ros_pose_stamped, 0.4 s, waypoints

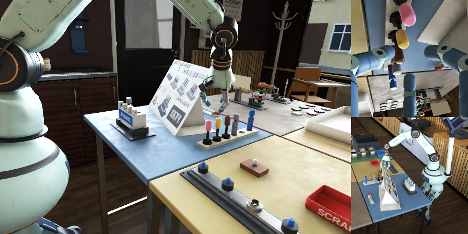R 524 -208 163, 32 23 -92, 38 86 35, 43, tips 0 -29 146, 26 15 147, -25 15 147. Base. Camera -114 -675 378, 65 69 -33, 74 -67 4
pose: {position: {x: 0.5241, y: -0.2077, z: 0.1633}, orientation: {x: 0.222, y: 0.954, z: 0.151, w: 0.132}}
gripper: {position: 0.0431}
thumb: {thumb_x: 0.0000, thumb_y: -0.0294, thumb_z: 0.1465}
index: {index_x: 0.0257, index_y: 0.0150, index_z: 0.1465}
middle: {middle_x: -0.0253, middle_y: 0.0149, middle_z: 0.1467}
base: {forward: 0.0000, left: 0.0000, turn_left: 0.000}

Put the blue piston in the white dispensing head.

pose: {position: {x: 0.6652, y: -0.2327, z: 0.1610}, orientation: {x: 0.354, y: 0.907, z: 0.145, w: 0.178}}
gripper: {position: 0.0429}
thumb: {thumb_x: 0.0000, thumb_y: -0.0294, thumb_z: 0.1463}
index: {index_x: 0.0256, index_y: 0.0149, index_z: 0.1466}
middle: {middle_x: -0.0253, middle_y: 0.0148, middle_z: 0.1468}
